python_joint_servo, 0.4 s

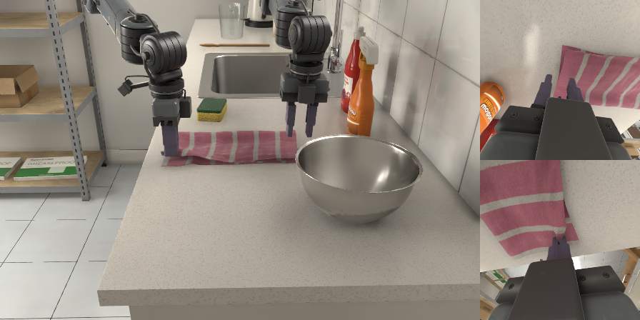R joints 15 -5 -27 68 -19 -83 -43, 458 -21 27, 0 0 -100, 100 -3 0, 2. L joints -3 -2 1 94 16 -91 -17, 414 256 51, 0 -4 -100, 1 -100 4, 32. Torso joints 692. Camera 1312 104 444, -89 2 -46, 2 100 0
right.servo_j([0.267, -0.093, -0.466, 1.179, -0.323, -1.454, -0.750])
right.gripper.move(0.002)
left.servo_j([-0.045, -0.033, 0.021, 1.633, 0.274, -1.593, -0.289])
left.gripper.move(0.032)
torso.move(0.692)

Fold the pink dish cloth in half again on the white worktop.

right.servo_j([0.262, -0.093, -0.465, 1.194, -0.328, -1.465, -0.751])
right.gripper.move(0.000)
